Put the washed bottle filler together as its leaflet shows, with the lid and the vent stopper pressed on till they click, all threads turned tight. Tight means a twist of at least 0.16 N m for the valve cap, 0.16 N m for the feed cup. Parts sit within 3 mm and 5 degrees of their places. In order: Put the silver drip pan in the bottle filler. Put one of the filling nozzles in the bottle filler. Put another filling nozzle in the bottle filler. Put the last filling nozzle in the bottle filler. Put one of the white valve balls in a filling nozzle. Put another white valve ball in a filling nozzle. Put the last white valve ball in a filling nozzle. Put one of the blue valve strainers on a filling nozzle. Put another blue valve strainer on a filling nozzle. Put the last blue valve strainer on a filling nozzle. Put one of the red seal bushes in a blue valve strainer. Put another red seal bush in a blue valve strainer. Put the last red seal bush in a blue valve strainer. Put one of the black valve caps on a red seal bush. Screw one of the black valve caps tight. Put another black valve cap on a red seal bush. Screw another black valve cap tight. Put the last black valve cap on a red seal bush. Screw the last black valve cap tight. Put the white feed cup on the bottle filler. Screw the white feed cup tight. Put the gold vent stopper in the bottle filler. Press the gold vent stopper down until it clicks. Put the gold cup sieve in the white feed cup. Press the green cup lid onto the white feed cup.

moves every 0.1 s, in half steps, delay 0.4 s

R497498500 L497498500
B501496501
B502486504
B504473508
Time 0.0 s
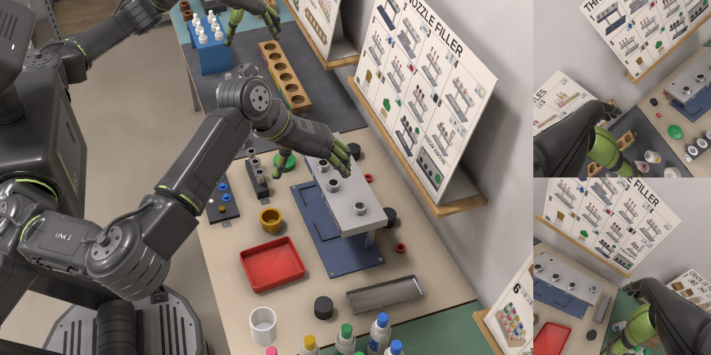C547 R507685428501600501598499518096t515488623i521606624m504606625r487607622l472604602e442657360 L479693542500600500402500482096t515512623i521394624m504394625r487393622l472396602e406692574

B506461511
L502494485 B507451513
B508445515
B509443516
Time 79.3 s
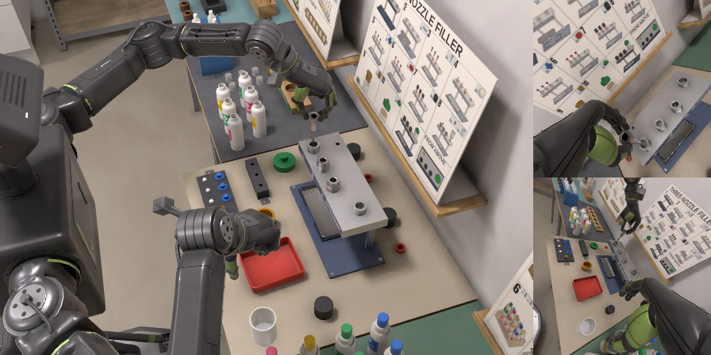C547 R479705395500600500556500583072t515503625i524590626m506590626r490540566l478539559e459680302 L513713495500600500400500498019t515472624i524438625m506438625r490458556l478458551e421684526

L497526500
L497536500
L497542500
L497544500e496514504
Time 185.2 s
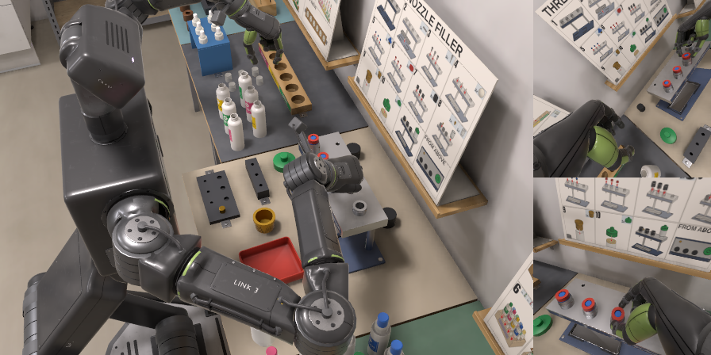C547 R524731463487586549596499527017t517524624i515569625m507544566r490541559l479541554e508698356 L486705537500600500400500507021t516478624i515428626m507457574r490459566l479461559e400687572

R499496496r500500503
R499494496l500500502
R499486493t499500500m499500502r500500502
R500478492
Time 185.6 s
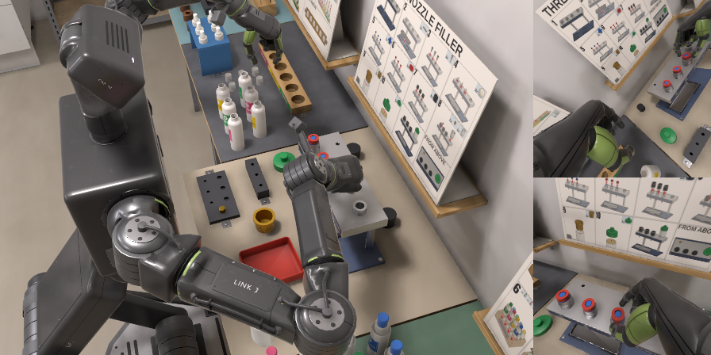C547 R524730463487586549596499527020t516523624i515571625m507543572r490541562l478541557e509698356 L486705537500600500400500507021t516478624i515428626m507457574r490459566l479461559e400687572

R499482493r500499501l500499501
Rr500499501
Rl501499501
hold
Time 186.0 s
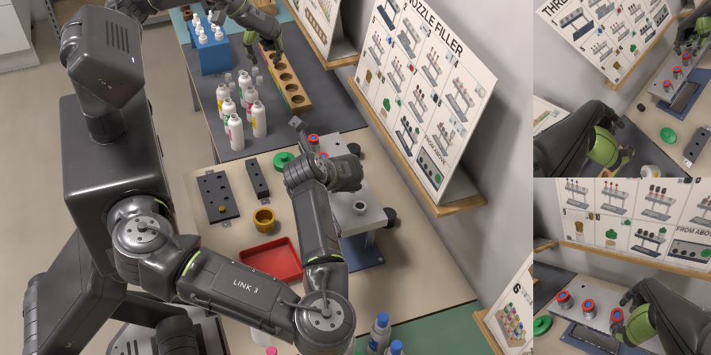C547 R524728462487586549596499527020t515522624i515571625m506544574r490541565l478541558e508697355 L486705537500600500400500507021t515478624i515428626m507457574r490459566l479461559e400687572

hold
Rt500496501i500505501m500500504
Rt500486502i502515502m499504521
Rt500475500i505527500m499525542
Rt500472498i506525498m499548543
Rt500479497i503518497m501556527
Ri504508498m501536508
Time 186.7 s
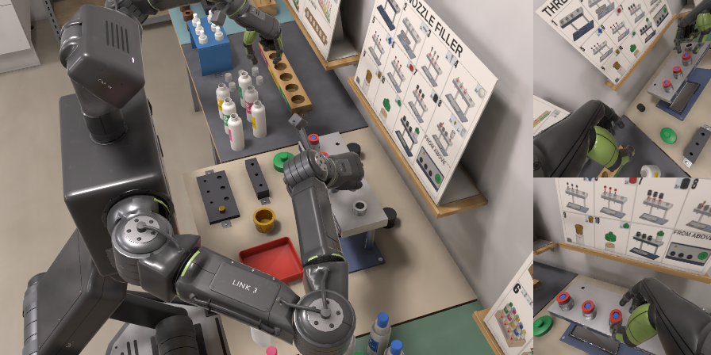C547 R524727462487586549596499527024t515520625i515575626m506543577r490540566l479539560e508696355 L486705537500600500400500507021t516478624i515428626m507457574r490459566l479461559e400687572

Rm501518500
hold
R502498493t500505501i501493501m500494500
R516496473503502500500t500511501i500484501m500488500
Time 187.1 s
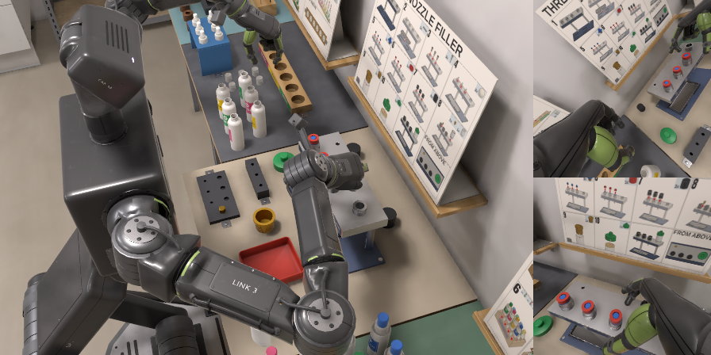C547 R524727462487586549596499527096t515490624i521605625m505596626r490540566l479539560e508696355 L486705537500600500400500507021t516478624i515428626m507457574r490459566l479461559e400687572

R533496447504502502500t500515501m500488500
R551500419507502505500t500513500i500488500m500488500
R565508402508504506500t500512500i500488500m500488500
R571524399510504505500t500511500i500495500m501489500
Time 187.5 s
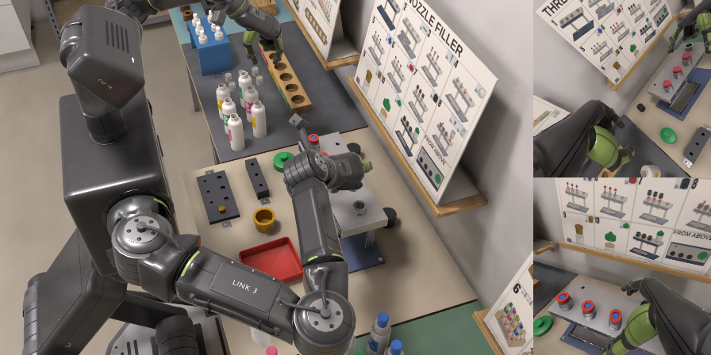C547 R524727461487586549596499527094t515491624i524600625m506601625r490540566l479539560e507696352 L486705537500600500400500507021t516478624i515428626m507457574r490459566l479461559e400687572

R570540408511504506500t500505500i500495500m501495500
R569564430511500509500t500504500m500497500
R569584460511496509500e495518497
R567596499509492510500t500507499i500496499m500496499r500500498l500500498e525532534
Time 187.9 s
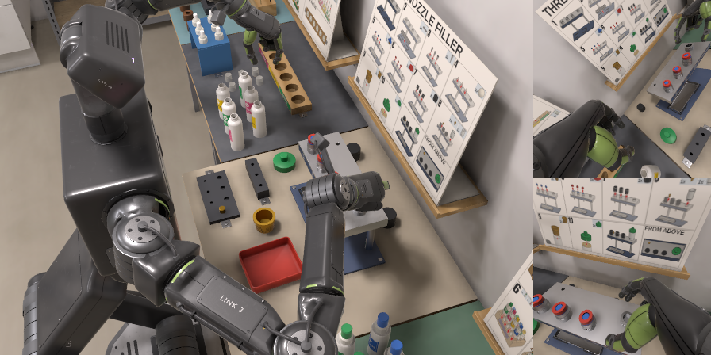C547 R536728444486583554597500525060t515508624i524582625m506584625r490540566l479539560e496697336 L486705537500600500400500507021t516478624i515428626m507457574r490459566l479461559e400687572

R563594535507488510500t500501500i500499500m500499500r500500501l500499500
R557586567504486510500l500500501
R546576588504486510500l500500501
R524566602504486510500i500501500
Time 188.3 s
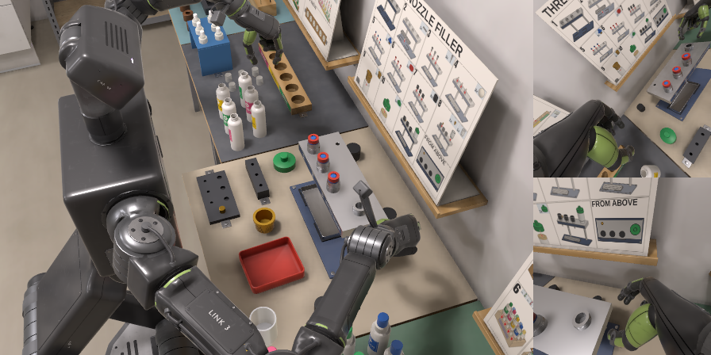C547 R552743431480577560596505526051t515514624i524580625m506580625r490540566l479539559e495702335 L486705537500600500400500507021t515478624i515428626m507457574r490459566l479461559e400687572

R505556605501488510500
R492542593500490508500
R488528570500494506500
R489514539500496503500
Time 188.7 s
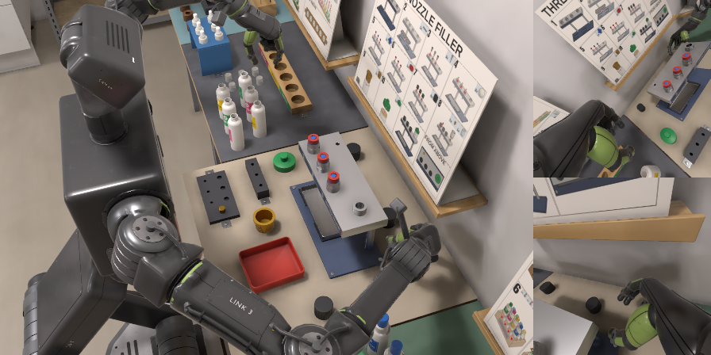C547 R563762446467572561592512536049t515515624i524579625m506579625r490540566l479539560e505714356 L486705537500600500400500507021t515478624i515428626m507457574r490459566l479461559e399686572

R495502512
hold
hold
hold
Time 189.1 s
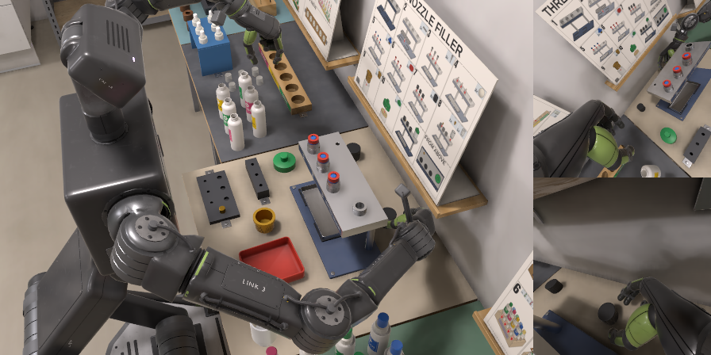C547 R562771464459570558589517542050t515515624i524580625m506579625r490540566l479539560e508719371 L486705537500600500400500507021t516478624i515428626m507457574r490459566l479461559e399686572

hold
hold
R499496499
hold
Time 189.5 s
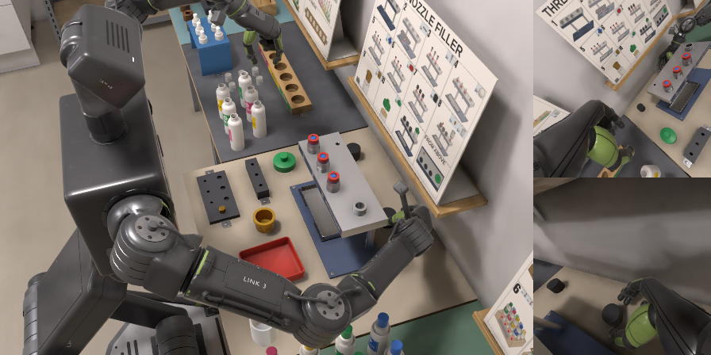C547 R562771464458570558589517543050t515515624i524580625m506579625r490540566l479539560e508719371 L486705537500600500400500507021t516478624i515428626m507457574r490459566l479461559e399686572

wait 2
R496506504
R495516510501500499500
R494522514
R493520517t500505500i500495500m500495500
R492520515
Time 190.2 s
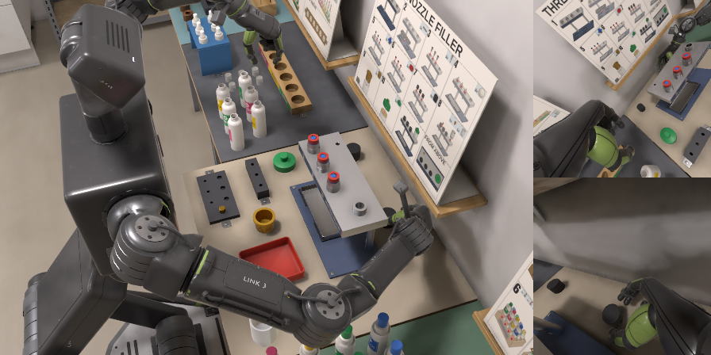C547 R562770464459570558589517542050t515514624i524580625m506579625r490540566l479539560e508719372 L486705537500600500400500507021t516478624i515428626m507457574r490459566l479461559e399686572

R494518511t500505500i500495500m500495500
R495510507t500504500i500495500m500495500
R499502501t500504500i500495500m500495500
Rt500499500i500495500m500499500
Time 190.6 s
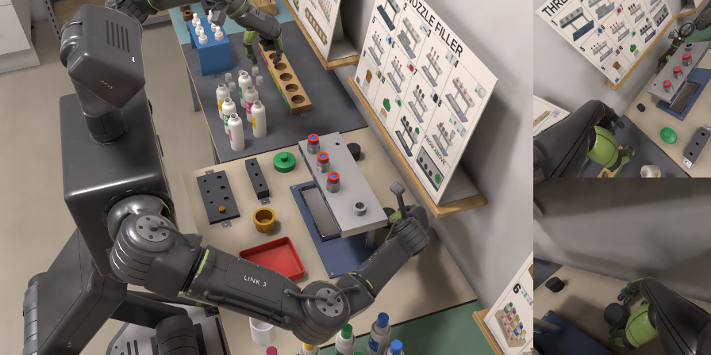C547 R561775468459570558589517543045t515517624i524577625m506576625r490540566l479539560e508722375 L486705537500600500400500507021t516478624i515428626m507457574r490459566l479461559e399686572

Rt500501500i500499500m500499500
Rt501510498i499497499m500496498r500500498l500500499
Rt501519496i499494498m500492497r500500497l500500497
Rt502523494i499490497m500490496l501500497
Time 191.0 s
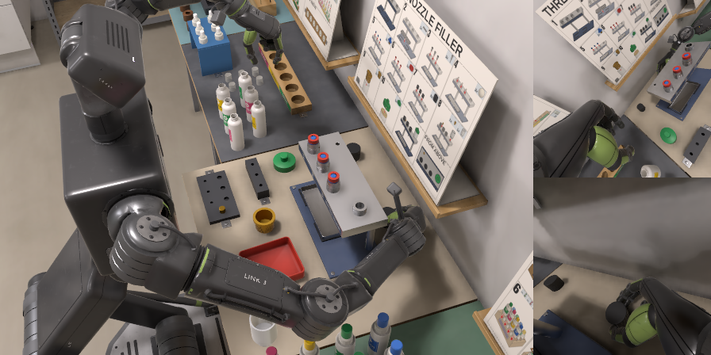C547 R560778469459570558589517543037t515519625i524571626m506572626r490540566l479539560e507723376 L486705537500600500400500507021t515478624i515428626m507457574r490459566l479461559e399686572

Ri499490498r500500497
R500496497t501521495i499489498m499489497r500500497l501501498
R502486490l500500498
R502476482r500500497l500500498
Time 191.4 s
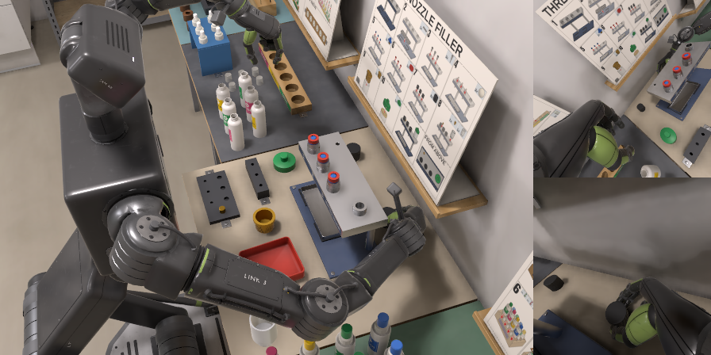C547 R560778469459570558589517543034t515522624i524570625m507571625r491540564l479539557e507723376 L486705537500600500400500507021t516478624i515428626m507457574r490459566l479461559e399686572

R506468473l500500498
R506464465r499500497l500501498
R506458441501500499500
R503456419501502499500r500501498l500501498
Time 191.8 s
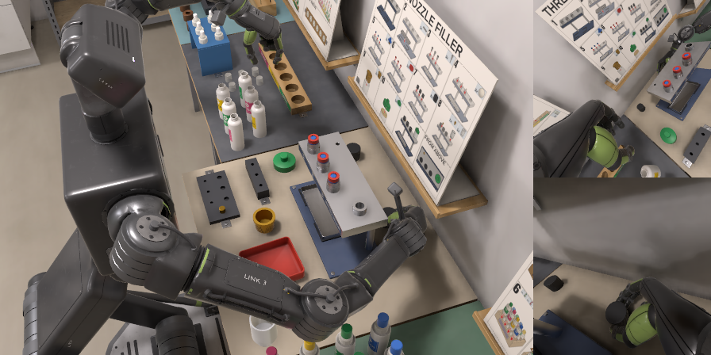C547 R561775468459570558589517542034t515522624i524570625m506571625r491540561l479539555e508722374 L486705537500600500400500507021t515478624i515428626m507457574r490459566l479461559e399686572

R497450404501502499500
R487446399501500499500e475466412
R474440399r499501499l500501499
R463434407
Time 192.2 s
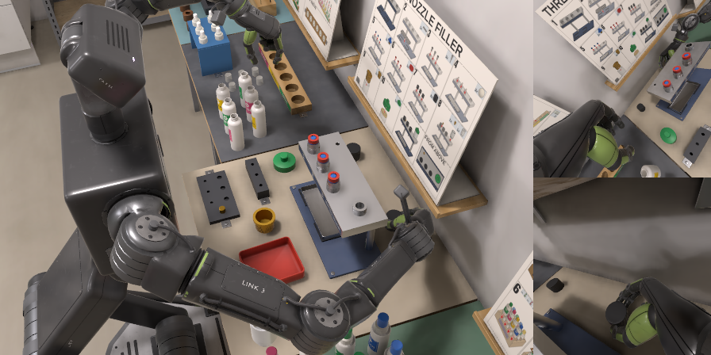C547 R562766453460570559590516542034t515522624i524570625m506571625r490541558l478541552e506718363 L486705537500600500400500507021t515478624i515428626m507457574r490459566l479461559e399686572

R453424424
R447414443r500502499
R443404473499496501500
R442402501500494503500
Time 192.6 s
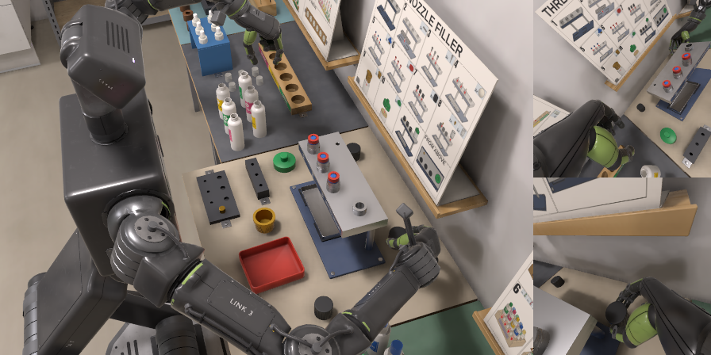C547 R556753433461570560590515541034t515522624i524570625m506571625r490542556l478542551e499710344 L486705537500600500400500507021t516478624i515428626m507457574r490459566l479461559e399687572

R441412536500494503500
R441424563500494503500
R443440583500492503500e532476530
R444456593500492500500e543478548
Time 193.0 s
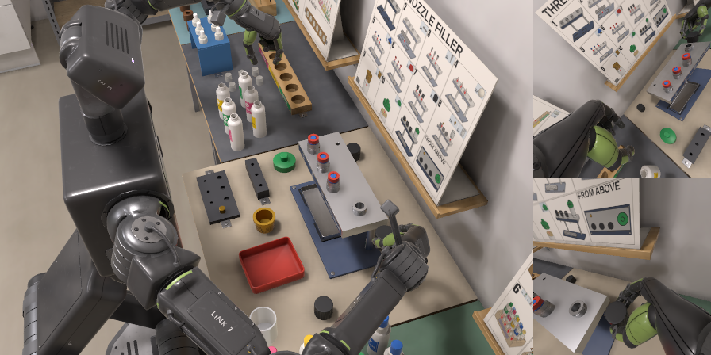C547 R544733429459570559589515543034t515522624i524570625m506571625r490543556l478542551e492701332 L486705537500600500400500507021t515478624i515428626m507457574r490459566l479461559e399686572

R445468600500494500500e546486558
R446480596501494501500
R456498577
R470508554500496500500
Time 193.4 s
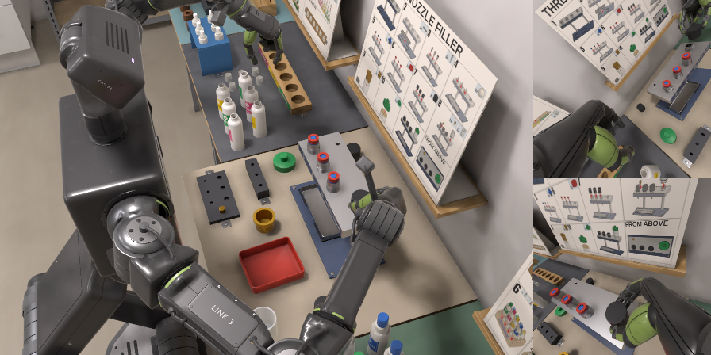C547 R532722447456570556586516548034t515522624i524570625m506571625r490543556l478542551e498696338 L486705537500600500400500507021t516478624i515428626m507457574r490459566l479461559e400687572

R484508527
hold
hold
hold
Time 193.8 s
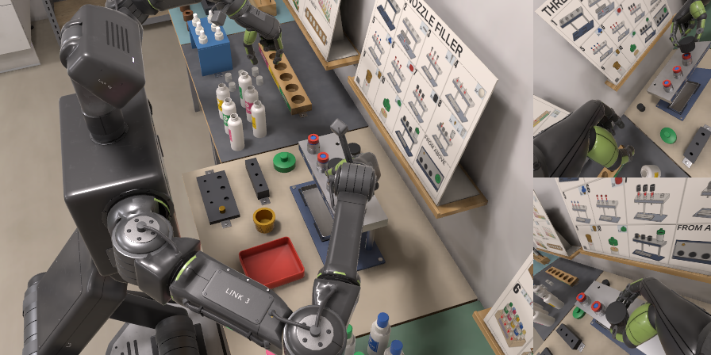C547 R524722462454570555585517550034t515522624i524570625m506571625r490543556l478542551e506696349 L486705537500600500400500507021t515478624i515428626m507457574r490459566l479461559e400687572

hold
hold
R500500497497500497500
R502504496495500494500
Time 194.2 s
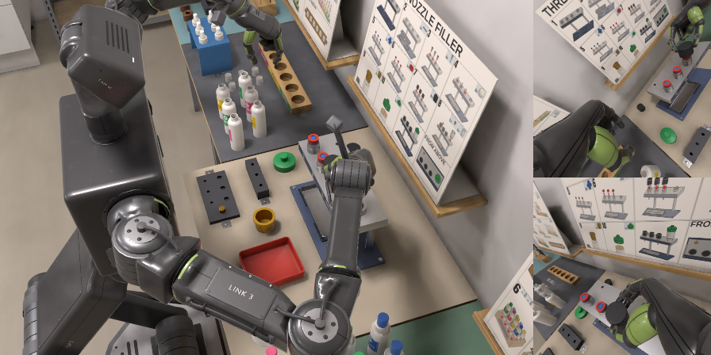C547 R524722463454570555585517550034t515522624i524570625m506571625r490543556l478542551e506696350 L486705537500600500400500507021t515478624i515428626m507457574r490459566l479461559e400687572

R500508497
R497512497
R499520499499500499500
R500522500496500498500
R499520501493500501500
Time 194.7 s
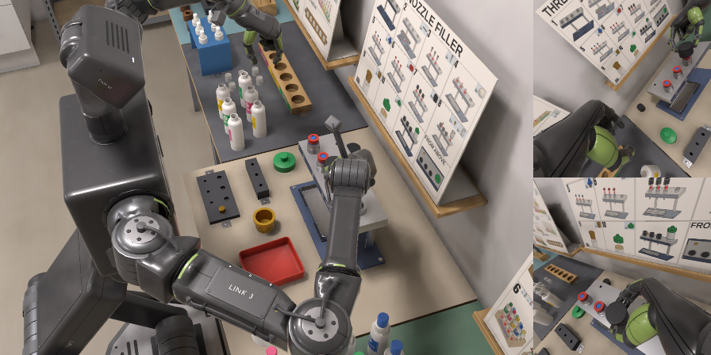C547 R524723463455572553585516550034t515522624i524570625m506571625r490543556l478542551e506696351 L486705537500600500400500507021t515478624i515428626m507457574r490459566l479461559e400687572

R500516503490500501500
R500512500
R499506499
R497504494
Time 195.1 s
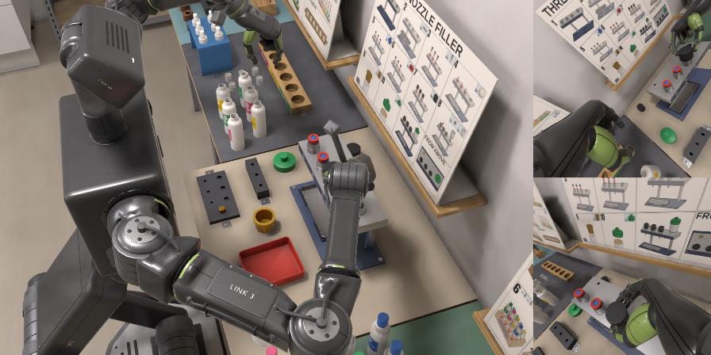C547 R524728463455574551585517550034t515522624i524570625m506571625r490543556l478542551e507697352 L486705537500600500400500507021t515478624i515428626m507457574r490459566l479461559e400687572

R496502493503500500500
R497502494506500500500
R497502494508500500500
R496502496507500499500
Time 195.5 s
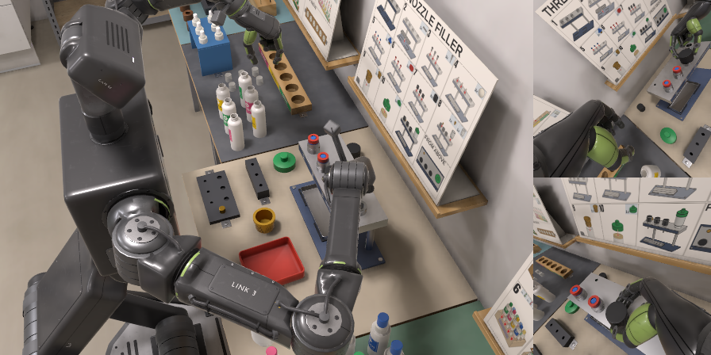C547 R525730463456575548585519549033t514522624i524570625m506570625r490543556l478542551e507697353 L486705537500600500400500507021t516478624i515428626m507457574r490459566l479461559e400687572

R496502498504500499500
Rt505522495m500490497
hold
hold
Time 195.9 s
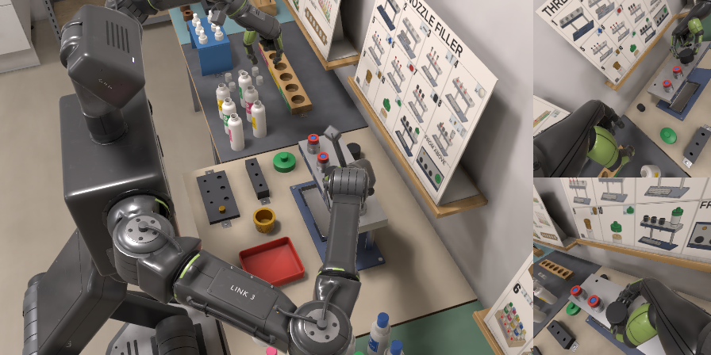C547 R525731463456573552585516550033t513521624i524569625m506570625r490543556l478542551e506699351 L486705537500600500400500507021t516478624i515428626m507457574r490459566l479461559e399687572

Rt502511498i499495499m500495499
R499500499t499500500i499500500m499500500
Rt500498500i500502500m500502500
Rt500496500i500504500m500504500
Rt501492500i500510500m500510500r500499502l500499501
Rt501493500r500496504l501497503
Rt501496500m500505500r500499505l500499504
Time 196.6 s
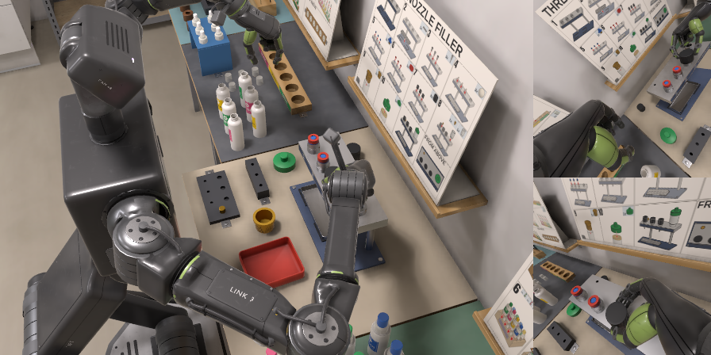C547 R525731463456573553585515550037t513519624i524571625m506571625r490543556l478542551e506699350 L486705537500600500400500507021t516478624i515428626m507457574r490459566l479461559e400687572

Rt501500500r500499503l500499503
R499496499r500501504l500501504
R499494499l501499504
R502484493r500501503l501499504
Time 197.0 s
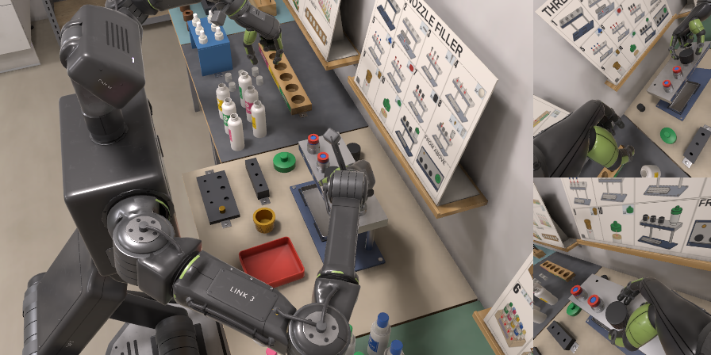C547 R525731463456573553585516550053t514512624i524580625m506581625r490540560l478540554e506699350 L486705537500600500400500507021t516478624i515428626m507457574r490459566l479461559e400687572

R506468486r500500502
R508454488495492494500t501504500i499498500m500498500r500499502
R503450497485478484500t501508499i499496500m500496499r500499500l500501499
R497458508476462470500t500501500i500499500m500499500r500499501l500501500
